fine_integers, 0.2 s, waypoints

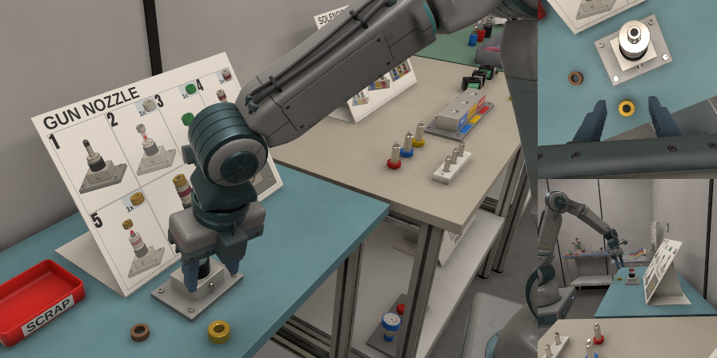R 502 157 99, 22 -11 -97, -48 -88 -1, 53. Camera 206 574 547, 39 -77 -51, -89 -45 0
50228,15669,9931,29713,-7633,3784,5278

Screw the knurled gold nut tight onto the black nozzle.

48913,16828,7429,30231,-7766,1460,5278
